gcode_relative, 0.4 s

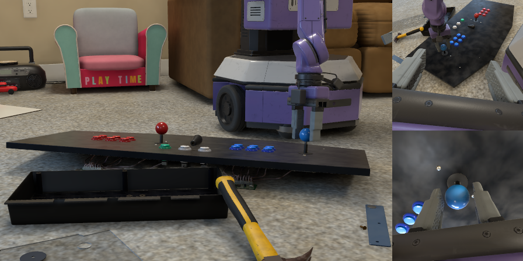R 503 -293 97, 10 -9 -99, 98 19 8, 47. L 429 64 340, -7 -94 -32, -93 18 -33, 94. Camera 1527 -1069 389, -89 41 -22, 42 91 -1

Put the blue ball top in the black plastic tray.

T1 G91 G1 X0.2 Y-0.4 Z0.0 A2.2 B-1.2 C-18.5 S0.0
